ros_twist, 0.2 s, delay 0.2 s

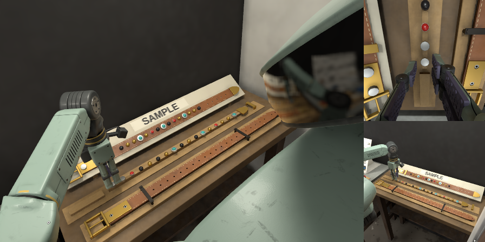R 662 128 42, 0 0 -100, -100 0 0, 27. Base. Camera 139 205 576, 67 -44 -60, -60 -80 -8

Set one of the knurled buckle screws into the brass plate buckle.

twist: {linear: {x: 0.000, y: 0.000, z: -0.049}, angular: {x: 0.00, y: 0.00, z: 0.00}}
gripper: {position: 0.027}
cmd_vel: {linear: {x: 0.000, y: 0.000}, angular: {z: 0.00}}
